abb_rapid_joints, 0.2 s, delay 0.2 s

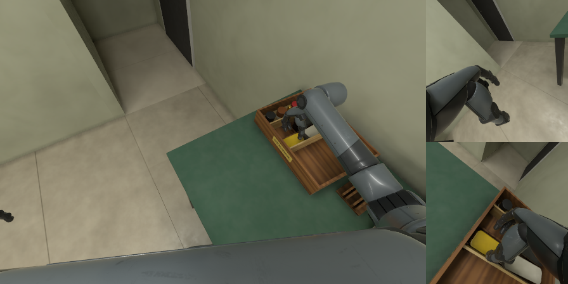R joints 13 37 -13 87 41 -75 -9, 537 -367 89, -32 -12 -94, 88 33 -35, 52, tips 17 12 124, 27 80 125, 6 80 125, -13 40 61. L joints -52 20 40 137 59 -64 -20, 231 508 208, 0 1 -100, -100 -8 0, 46, tips 16 -4 123, 27 -88 125, 6 -44 75, -13 -40 66. Torso joints 804. Base. Head -6 58. Camera 118 -7 744, 52 -5 -85, -10 -100 0
T_ROB_R: MoveAbsJ [12.7,36.8,-13.1,86.7,41.0,-74.9,-8.9], vmax, fine, tool0;
T_ROB_R: g_MoveTo 51.8;
T_ROB_R: Set_thumb [16.9,11.7,123.7];
T_ROB_R: Set_index [26.6,80.2,125.0];
T_ROB_R: Set_middle [5.6,79.8,124.8];
T_ROB_R: Set_ring [-13.2,40.4,61.3];
T_ROB_L: MoveAbsJ [-52.3,20.2,39.8,136.7,59.2,-63.7,-19.6], vmax, fine, tool0;
T_ROB_L: g_MoveTo 45.6;
T_ROB_L: Set_thumb [16.4,-3.9,123.3];
T_ROB_L: Set_index [27.3,-88.1,124.9];
T_ROB_L: Set_middle [5.6,-43.9,74.6];
T_ROB_L: Set_ring [-13.1,-40.4,66.4];
Set_torso [804.4];
Set_base [0.0,0.0,0.0];
Set_head [-5.7,58.3];

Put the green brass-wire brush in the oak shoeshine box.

T_ROB_R: MoveAbsJ [12.9,38.8,-10.9,92.3,42.7,-80.6,-7.0], vmax, fine, tool0;
T_ROB_R: g_MoveTo 51.2;
T_ROB_R: Set_thumb [16.8,12.2,123.7];
T_ROB_R: Set_index [26.3,80.2,125.0];
T_ROB_R: Set_middle [5.6,80.0,124.8];
T_ROB_R: Set_ring [-13.2,40.2,66.5];
T_ROB_L: g_MoveTo 45.4;
T_ROB_L: Set_thumb [16.5,-4.0,123.3];
T_ROB_L: Set_index [27.3,-87.9,124.9];
T_ROB_L: Set_middle [5.6,-44.2,74.3];
T_ROB_L: Set_ring [-13.3,-40.4,65.7];
Set_head [-5.5,58.3];
